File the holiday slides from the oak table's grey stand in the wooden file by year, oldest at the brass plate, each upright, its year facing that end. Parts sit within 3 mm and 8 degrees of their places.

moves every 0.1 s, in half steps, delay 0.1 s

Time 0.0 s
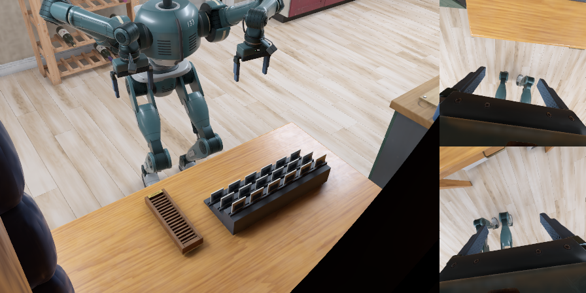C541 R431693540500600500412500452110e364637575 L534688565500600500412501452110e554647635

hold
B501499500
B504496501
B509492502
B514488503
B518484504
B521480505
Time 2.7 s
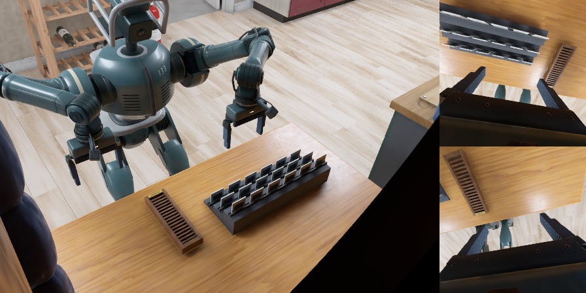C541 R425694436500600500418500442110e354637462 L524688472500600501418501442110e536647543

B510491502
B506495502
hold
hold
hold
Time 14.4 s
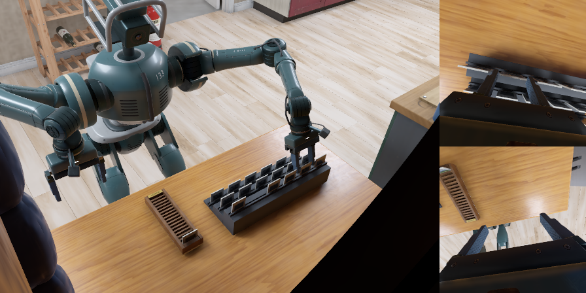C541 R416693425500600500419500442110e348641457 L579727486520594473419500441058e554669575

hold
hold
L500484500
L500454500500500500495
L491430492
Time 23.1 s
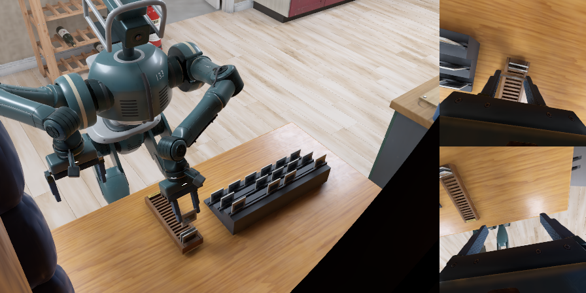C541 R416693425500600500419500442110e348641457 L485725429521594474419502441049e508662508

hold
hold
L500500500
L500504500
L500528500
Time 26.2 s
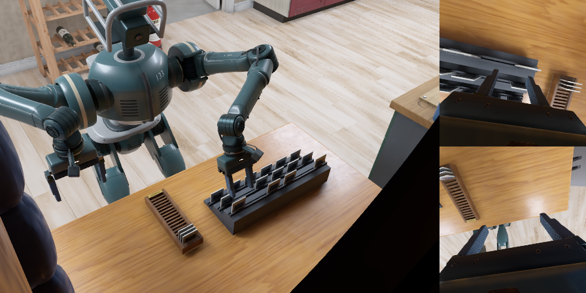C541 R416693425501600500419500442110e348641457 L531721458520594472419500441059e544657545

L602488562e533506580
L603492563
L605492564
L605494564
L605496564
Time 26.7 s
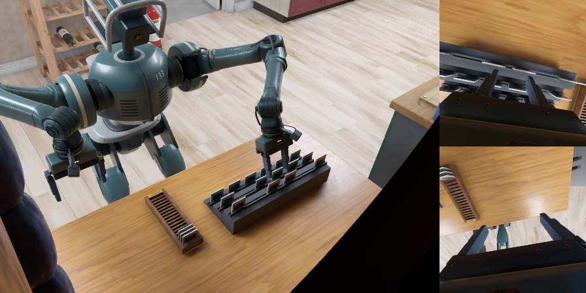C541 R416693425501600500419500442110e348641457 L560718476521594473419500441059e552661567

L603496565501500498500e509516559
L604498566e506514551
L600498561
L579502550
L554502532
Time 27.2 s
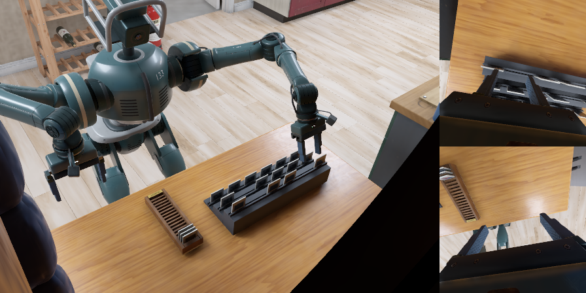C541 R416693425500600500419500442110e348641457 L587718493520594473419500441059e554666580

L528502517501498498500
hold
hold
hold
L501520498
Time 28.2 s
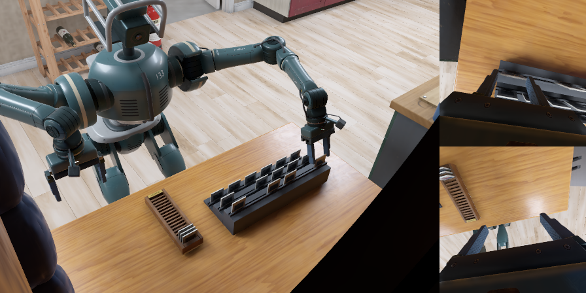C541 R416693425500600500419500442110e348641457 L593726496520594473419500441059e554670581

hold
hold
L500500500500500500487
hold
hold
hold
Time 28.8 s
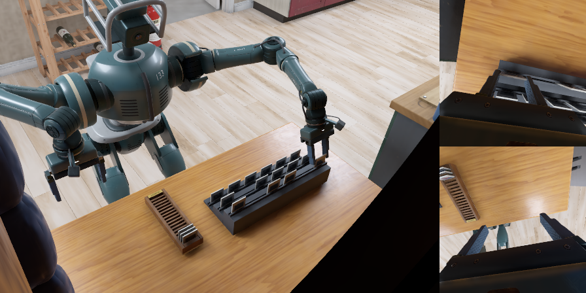C541 R416693425500600500419500442110e348641457 L593726496520594473419500441050e555670581

L500500500500500500495
hold
L500486500
L500458500
L477442483e494472489
L435444454e492462468
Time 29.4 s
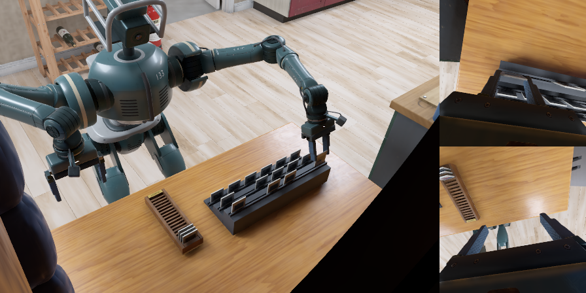C541 R416693425500600500419500442110e348641457 L591719495520594472419500441049e554667580

L406458437
L395470436
L396484439
L396500439e487474444
L394512438e484476438
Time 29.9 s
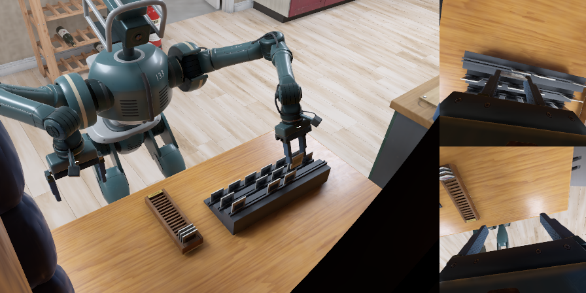C541 R416693425500600500419500442110e348641457 L563712478521594473419501441049e551659567

L391516439e480480432
L393516440499500502500e477486429
L396516439e470486424
L394516438
L393518440
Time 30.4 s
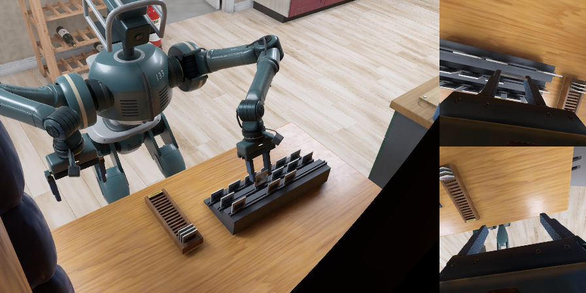C541 R416693425500600500419500442110e348641457 L533717460521594473419501441049e543654546

L393516440
L394516438
L396516439e437502420
L393516440e429504423
L393516440e424512425
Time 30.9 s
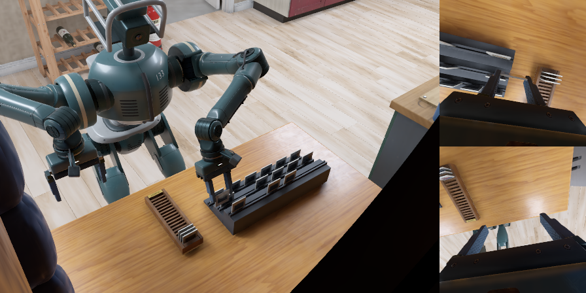C541 R416693425500600500419500442110e348641457 L504721443521594473419501441049e526655523

L396516439e418518429
L408516446
L432514461
L461510479
L484504491
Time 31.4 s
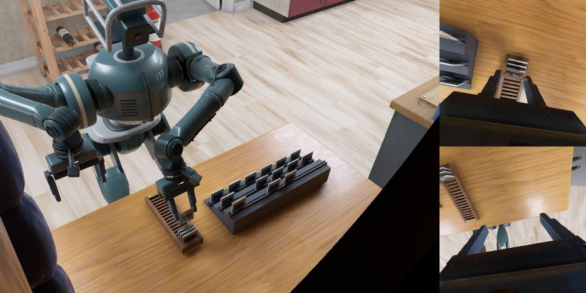C541 R416693425500600500419500442110e348641457 L483725431521594473419501441049e509660509

hold
hold
hold
hold
L500528500
L500554500
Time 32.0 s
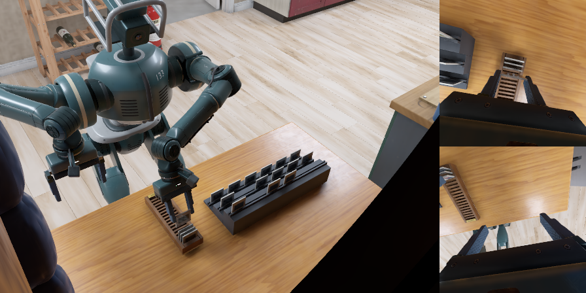C541 R416693425500600500419500442110e348641457 L482728431521594472419501441049e509661508

L500552500
L500538500
L499528502
L499522502
L500516500
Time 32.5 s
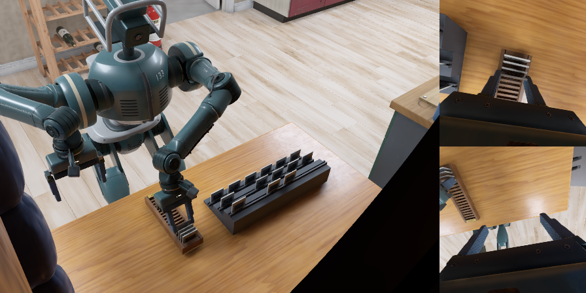C541 R416693425500600500419500442110e348641457 L482738431521594472419501441049e509666507

L500510500
hold
hold
L500502500502500501510
hold
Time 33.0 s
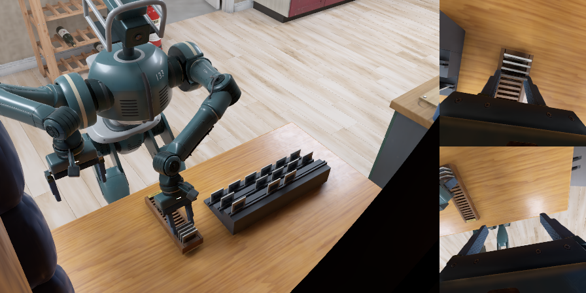C541 R416693425500600500419500442110e348641457 L482739431521594473419501441054e509667506

L500502500500500500500
hold
L500484500
L500454500
L521444522
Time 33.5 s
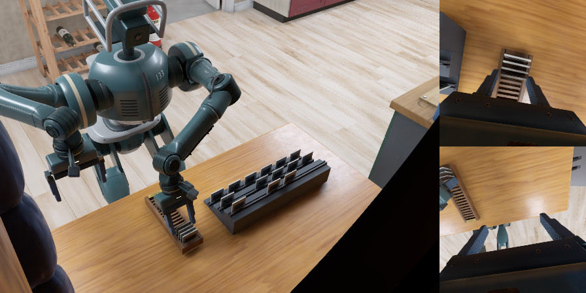C541 R416693425500600500419500442110e348641457 L482735431521594473419501441059e509665507

L559456561
L584472587e589450576
L590480594
L588492593
L589506596502500501500
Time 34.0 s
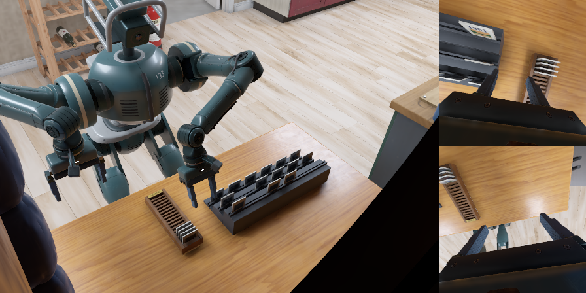C541 R416693425501600500419500442110e348641457 L503727452521594472419501441059e530654527

L589514596
L588516593e562500602
L587516595
L587516595
L576516581
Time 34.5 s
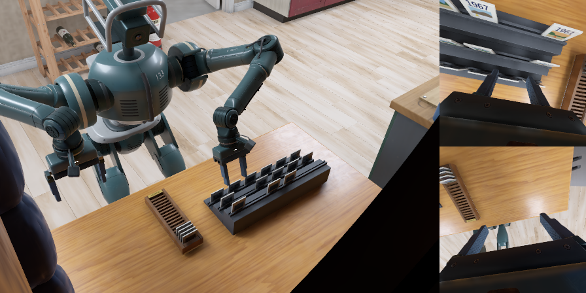C541 R416693425501600500419500442110e348641457 L526731479520594472419500441059e548656557

L557510560
L534506537
hold
hold
hold
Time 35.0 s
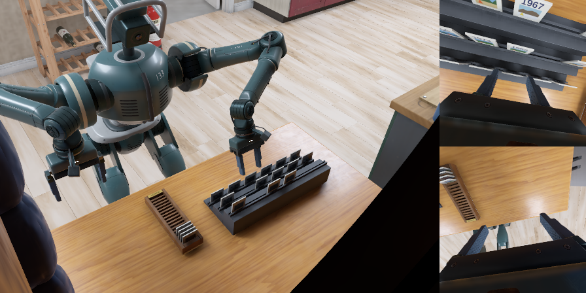C541 R416693425500600500419500442110e348641457 L535733488520594473419501441059e551659569

L500520500
L500540500501500498500
L500542500e508528491
L500532500e509528495
L500516500
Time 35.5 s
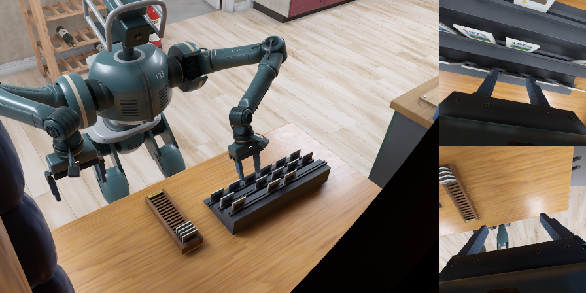C541 R416693425500600500419500442110e348641457 L535741488521594473419502441059e553664566

hold
L500500500
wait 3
L500500500500500500486
hold
hold
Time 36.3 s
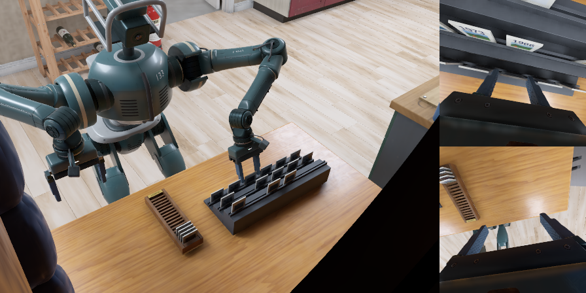C541 R416693425500600500419500442110e348641457 L535742488521594473419502441055e553665566

hold
hold
L500500500500500500495
L500484500
L500458500
L492432494
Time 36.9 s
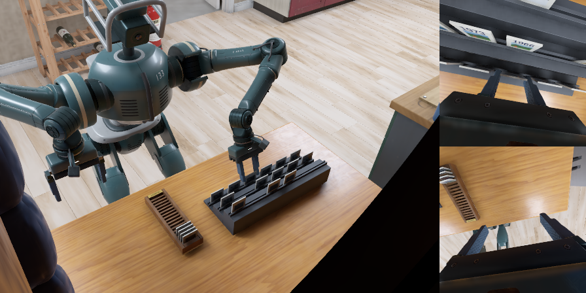C541 R416693425500600500419500442110e348641457 L535739488521594473419502441049e553663568

L479414482
L458428462
L432466435e469464416
L418494418e458472392
L417504415e453486392
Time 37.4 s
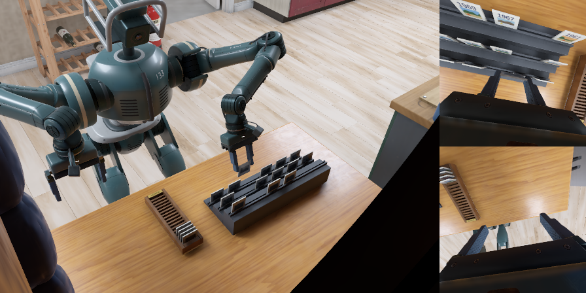C541 R416693425500600500419500442110e348641457 L523723477522594474419502441049e545654552

L417506415e447494396
L415504415e441498402
L415504415
L415506415497500501500
L417506415
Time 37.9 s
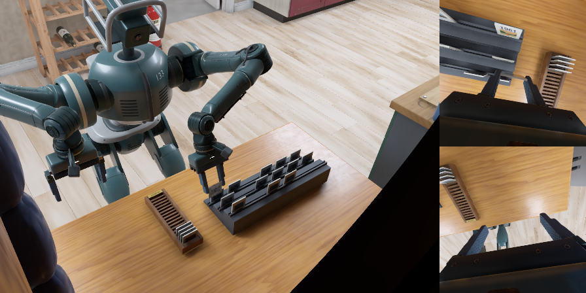C541 R416693425500600500419500442110e348641457 L500724453522594474419502441049e528655524

L418504414
L426504424
L448502444
L471500467
L490500487499500502500
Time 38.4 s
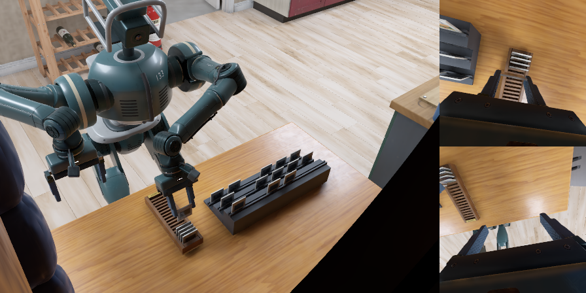C541 R416693425500600500419500442110e348641457 L481725434521594473419502441049e510660509

hold
hold
hold
hold
L501528498
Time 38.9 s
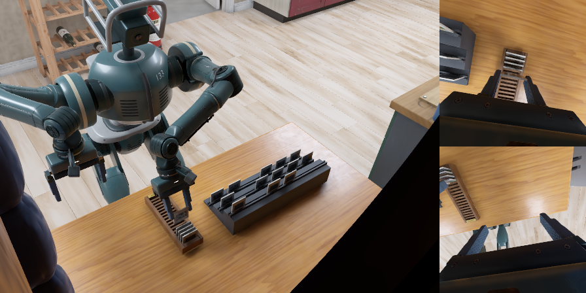C541 R416693425500600500419500442110e348641457 L480725433521594473419501441049e510661509

L501554498500502500500
L500552500
L499538502
L500528500e495506496
L500522500
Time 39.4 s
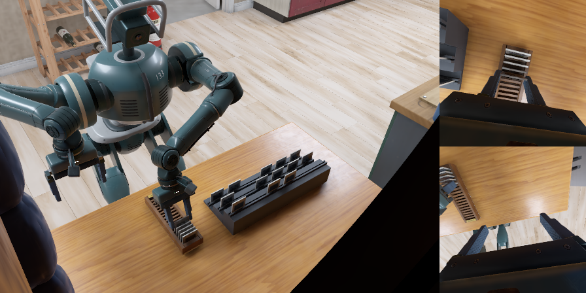C541 R416693425500600500419500442110e348641457 L481737433520594473419501442049e510666507

L500514500
L500510500
hold
hold
L500502500502500501510
hold
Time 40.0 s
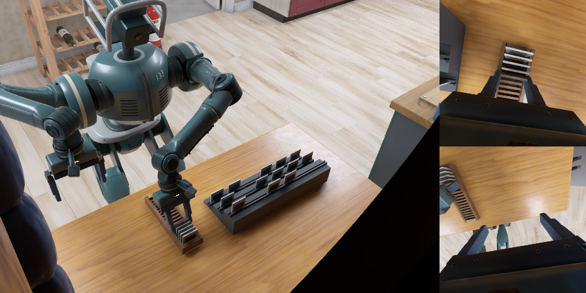C541 R416693425500600500419500442110e348641457 L481739433521594473419501442049e510667507

L500502500500500500500
hold
L500486500
L501464498
L520452515
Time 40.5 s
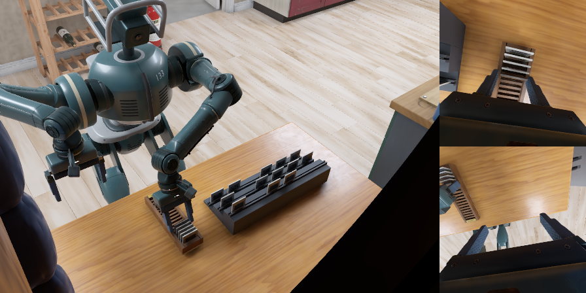C541 R416693425500600500419500442110e348641457 L481737433521594473419501442059e510665508

L552458547
L577468569
L586478577
L587490580
L591502581
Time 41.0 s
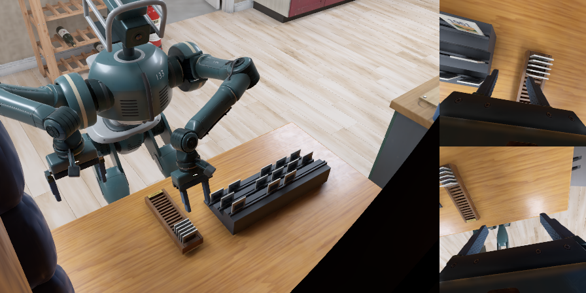C541 R416693425501600500419500442110e348641457 L497728448520594473419501442059e530657525

L593508582501498498500e568490589
L591508581e561494595
L587506580e556504597
L589508581e551510603
L589508581e542516604
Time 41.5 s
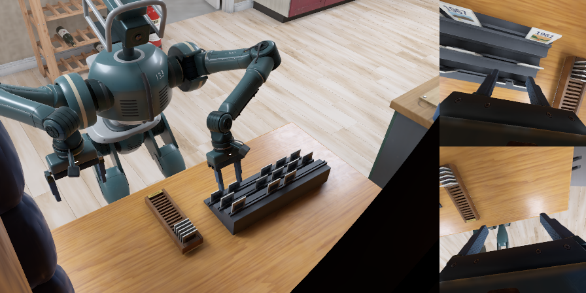C541 R416693425501600500419500442110e348641457 L522730471521594473419501441059e547657552

L589508581e535520609
L591506581e526524610
L589506581e517530610
L588508578501498498500e512548608
L588508578e504556605
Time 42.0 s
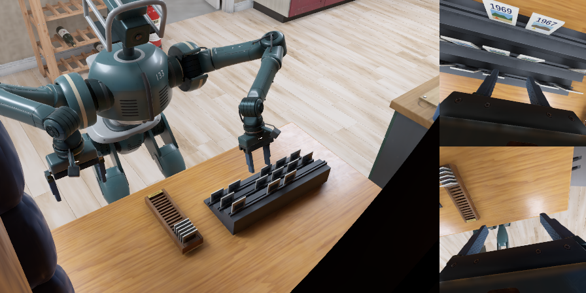C541 R416693425501600500419500442110e348641457 L547732494521594473419501441059e553666583

L578506571
L558504552
L536502531
hold
L502500501
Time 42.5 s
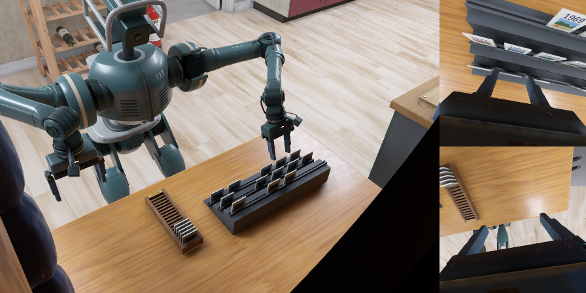C541 R416693425501600500419500442110e348641457 L563733508521594473419501441059e552674598

hold
hold
L500520500
L500538500
L500540500
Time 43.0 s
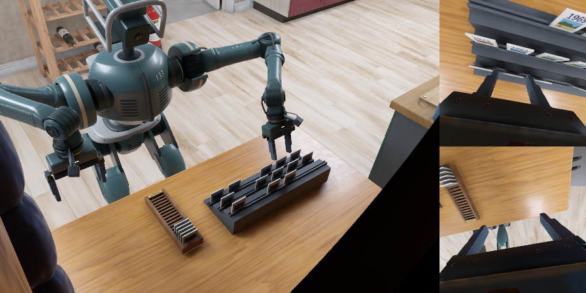C541 R416693425500600500419500442110e348641457 L563736508521594474419501441059e552675597

L498532499
L498516499
Le501512503
hold
hold
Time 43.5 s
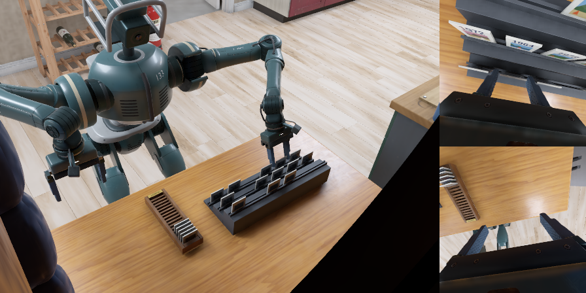C541 R416693425500600500419500442110e348641457 L563742508521594473419501441059e553677597

L500500500499500502486
hold
hold
hold
L500496500
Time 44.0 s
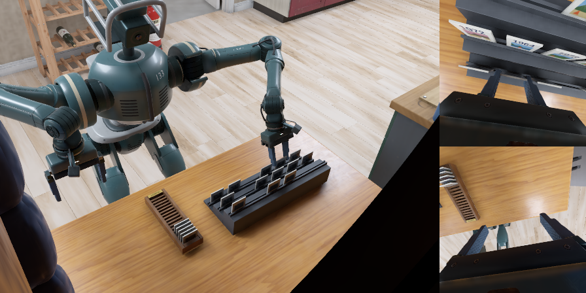C541 R416693425500600500419500442110e348641457 L563742508520594473419501441049e553677597

L500470500501500498495
L497440497
L482420486
L463416471e501460472
L436448448
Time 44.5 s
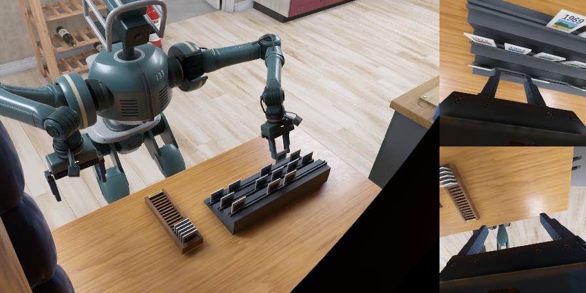C541 R416693425500600500419500442110e348641457 L560728506521594473419501441049e553672594

L412482426499500502500
L404502416
L402504415e493462388
L403504418e481462385
L404502416
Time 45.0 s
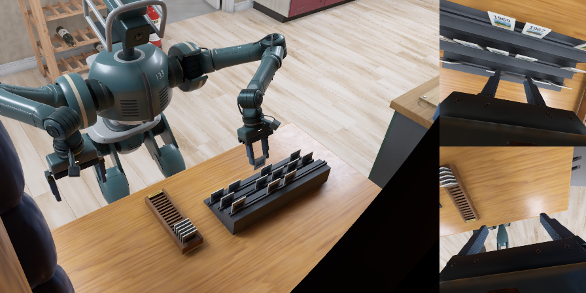C541 R416693425500600500419500442110e348641457 L536723485521594473420501441049e551661565

L402502415
L405502419
L405502419
L405504417e436492398
L404504416
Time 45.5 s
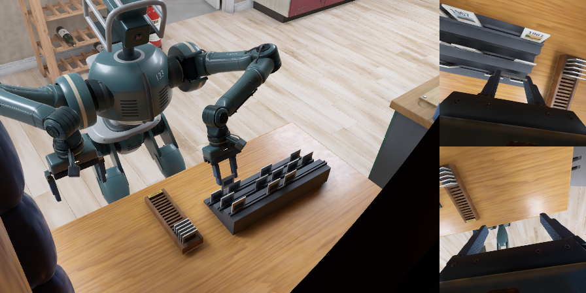C541 R416693425500600500419500442110e348641457 L509724462521594473420501441049e537658534

L405502417
L405502417
L408502420
L428502436498502499500
L453500458
